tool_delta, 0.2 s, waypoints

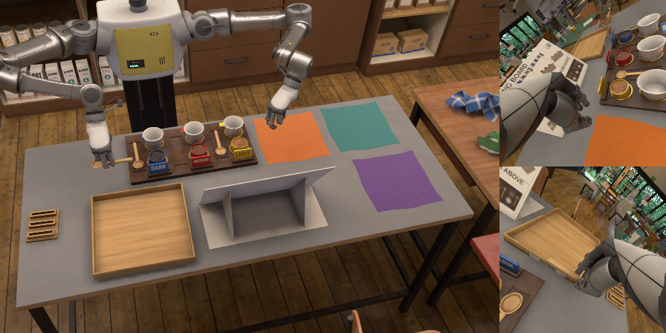R -439 1266 1162, 0 100 0, 23 0 -97, 7, tips 17 39 134, 26 62 136, 6 62 135, -11 46 60. L 138 1243 1356, 0 100 0, 58 0 81, 20, tips 16 -33 134, 25 -69 136, 7 -69 135, -11 -44 71. Base. Camera 2231, 3 74 67, 100 -3 0

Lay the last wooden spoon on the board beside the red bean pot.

R512495500499501489493t499516495i498491497m500493496r500499501 L500500500500500500501t500500500i500500500m500500500r500500500 B500500500
